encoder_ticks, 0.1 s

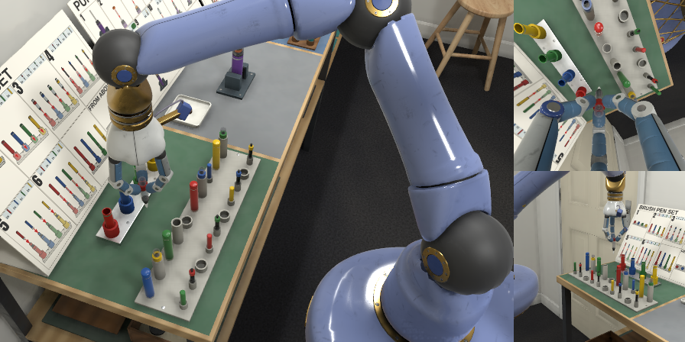R joints -134 -49 -110 91 -48 74 -89, 552 -23 167, 0 0 -100, -50 86 0, 11, tips 0 -14 146, 12 6 146, -12 6 146. Torso joints 532. Base. Camera 257 420 801, 15 -64 -75, -95 -31 7
528,1488,800,3087,1504,2892,1039,11,0,-14,146,12,6,146,-12,6,146,532,0,0,2048

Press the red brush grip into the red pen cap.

423,1429,765,2932,1480,2951,1013,0,0,-7,143,1,1,141,-2,1,141,532,0,0,2048
